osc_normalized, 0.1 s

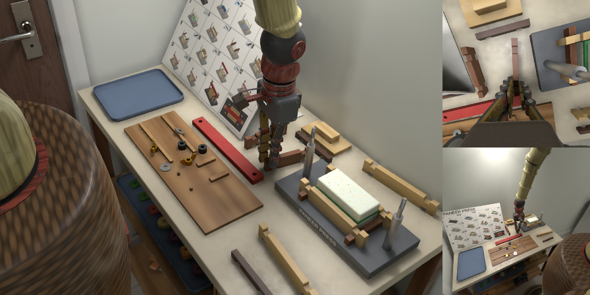R 562 144 38, -1 0 -100, -5 -100 0, 11. Camera 140 -510 732, 32 69 -66, 91 -42 0

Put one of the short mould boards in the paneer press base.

[-0.001, 0.001, 0.038, 0.000, 0.000, 0.000, 0.90]
